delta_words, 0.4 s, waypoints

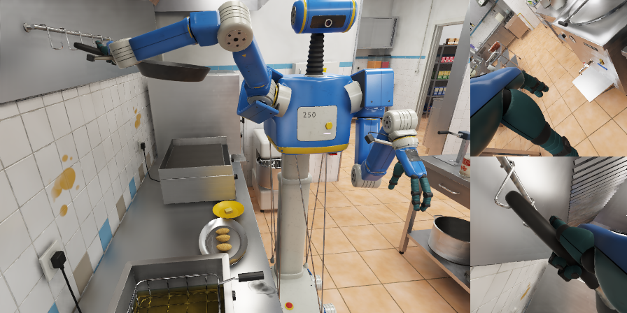R -450 27 975, -54 62 57, -15 -74 66, 0, tips 56 102 76, 22 38 73, 6 33 64. L 483 392 657, 0 100 0, -8 0 100, 96, tips 15 12 123, 21 -106 124, 4 -106 125. Base. Camera 793, -1 37 93, 100 2 0

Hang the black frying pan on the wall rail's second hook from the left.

R right 2 away 1 tipright 3t509494505i500501495m499505494 L right 1 tipaway 0 B500500500
